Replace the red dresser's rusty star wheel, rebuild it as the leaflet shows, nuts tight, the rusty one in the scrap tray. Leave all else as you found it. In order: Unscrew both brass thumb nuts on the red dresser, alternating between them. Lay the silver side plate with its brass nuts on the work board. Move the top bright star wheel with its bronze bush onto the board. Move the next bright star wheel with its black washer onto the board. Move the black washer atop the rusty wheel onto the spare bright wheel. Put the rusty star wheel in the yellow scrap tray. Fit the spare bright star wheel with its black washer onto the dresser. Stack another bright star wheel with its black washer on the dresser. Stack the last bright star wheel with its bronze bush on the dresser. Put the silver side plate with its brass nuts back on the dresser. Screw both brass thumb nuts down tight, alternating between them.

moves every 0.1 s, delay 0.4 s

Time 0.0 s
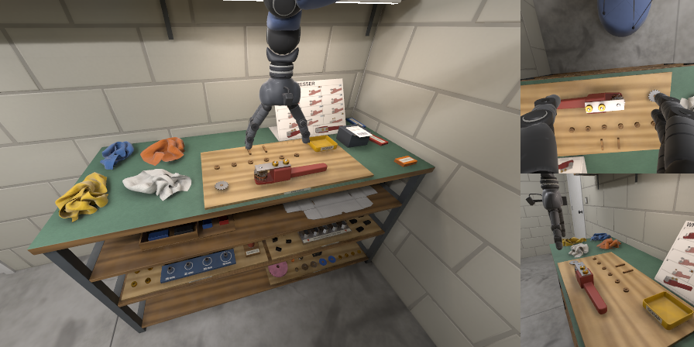C538 R511578388500600499401500488152t500408677i515590678m485590678e603467330

R499499499
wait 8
R499499499500501500500t500501500i500499500m500499500
R499500500501508500500t500509500i500491500m500491500
R499502502501516500500t500512500i500488500m500488500
R500504503501519500500t500511499i500489499m500489499
R500505505500520500500t500508499i500490499m500490499
R500506507500520500500t500507500i500489500m500489500e498507508
R499508508500520500500t500506500i500488500m500488500
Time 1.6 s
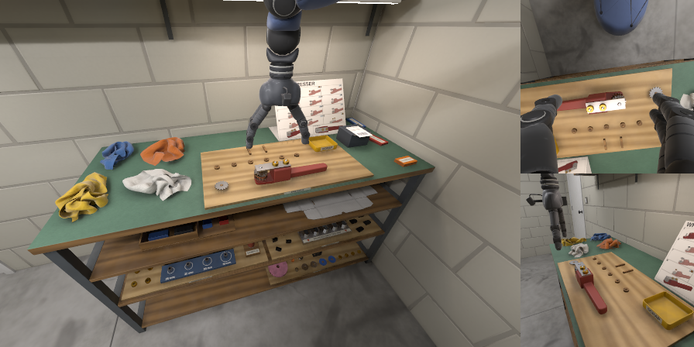C538 R511578389500600500400500499143t500416677i515582679m485582679e604468332

R499510509500519500500t500506500i500488500m500488500
R500512511500519500500t500507500i500488500m500488500
R500513513501519500500t500508500i500488500m500488500
R500514513501520500500t500508500i500488500m500488500e498513512
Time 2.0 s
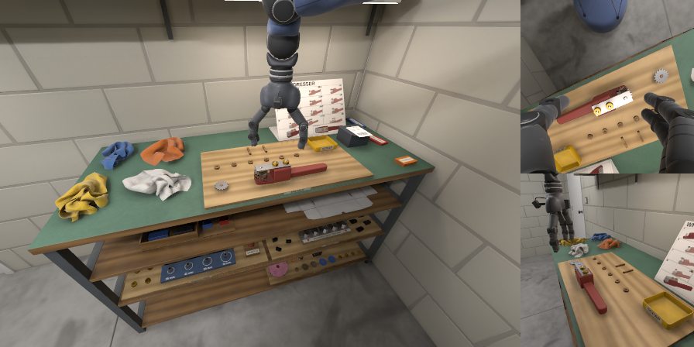C538 R511581391500600500403500525122t500425677i515570678m485570678e604471334

R500514512500520500500t500509500i500488500m500488500e497513512
R500513512500519500500t500509500i500488500m500488500e498514512
R500513512501519500500t500510500i500488500m500488500e499514512
R500513510501520500500t500510500i500488500m500488500e500514511
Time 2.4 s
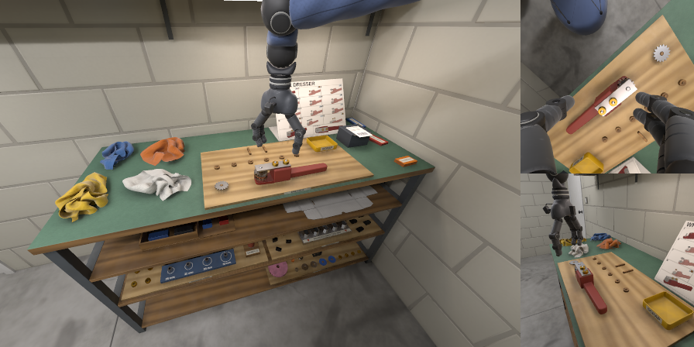C538 R511588397500600500417500555096t500435677i515554678m485554678e603477340

R500511508501520500500t500510500i500488500m500488500
R500510507501520500500t500512500i500488500m500488500
R500509505500519500500t500512500i500488500m500488500
R499509503500519500500t500512500i500495500m500495500
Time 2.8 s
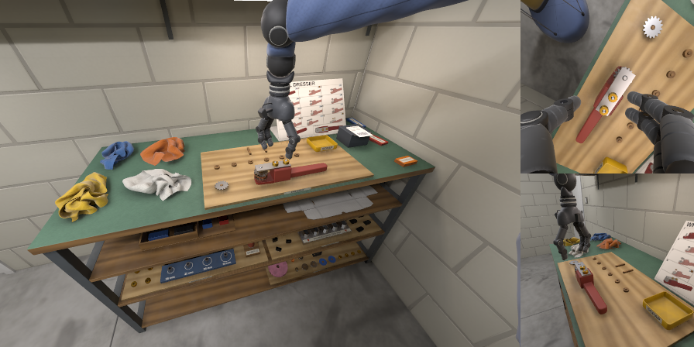C538 R512593402500600500433500575074t500445677i515541678m485541678e602480343

R499508502501520500500t500512500i500495500m500495500e501510507
R499507501501520500500t500512500i500497500m500497500e502508505
R499505499500519500500t500505500i500499500m500499500e502509505
R499505499500518500500t500508498i500492498m500492498e503510505
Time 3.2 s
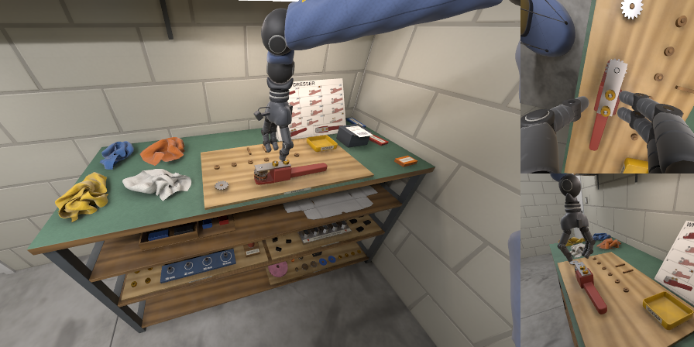C538 R512598405500600499458501591046t500459677i515527678m485527678e602485347

R499503499500512500500t500504500i500499500m500499500
R499503499t500507498i500495499m500495499
R499502499t500515495i500490497m500490497
Rt500501501i500502501m500502501
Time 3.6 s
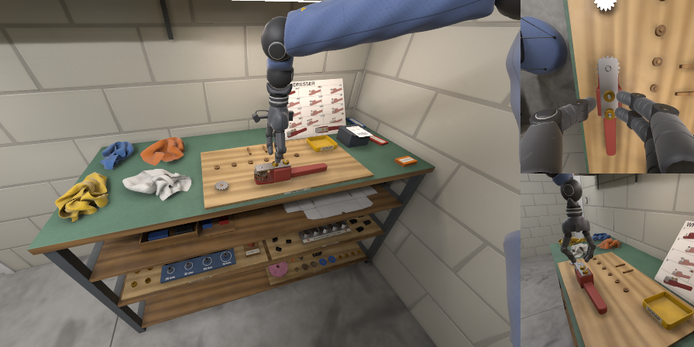C538 R512601406500600500486500599031t500470677i515524678m485524678e603489349

hold
R500500499i500507502m500507502
hold
R499499498
